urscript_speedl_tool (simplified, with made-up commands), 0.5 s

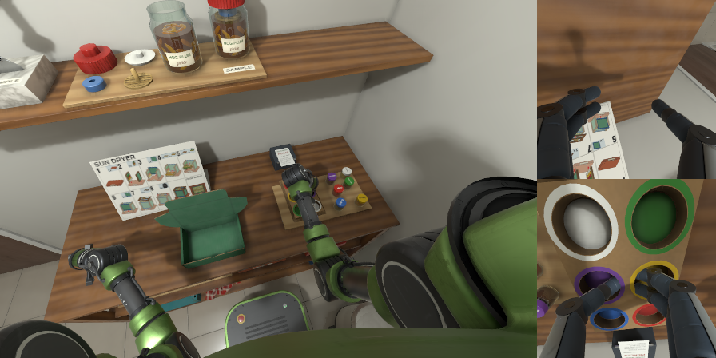R 155 845 481, -4 99 14, -96 0 -28, 13, tips 0 -15 145, 12 15 147, -12 15 146. L -631 800 209, -45 82 35, -89 -38 -25, 66, tips 0 42 145, 12 -41 147, -12 -41 147. Base. Camera 939, 0 83 56, 100 0 0

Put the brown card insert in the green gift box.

right: speedl(in_tool([0.073, 0.096, -0.025, -0.14, 0.00, -1.00]), a=5)
right: rq_move(255)
right: set_thumb([0.000, 0.000, 0.000])
right: set_index([0.000, 0.000, 0.000])
right: set_middle([0.000, 0.000, 0.000])
left: speedl(in_tool([0.000, 0.000, 0.000, 0.00, 0.00, 0.00]), a=5)
left: rq_move(121)
left: set_thumb([0.000, 0.000, 0.000])
left: set_index([0.000, 0.000, 0.000])
left: set_middle([0.000, 0.000, 0.000])
set_base([0.000, 0.000, 0.000])
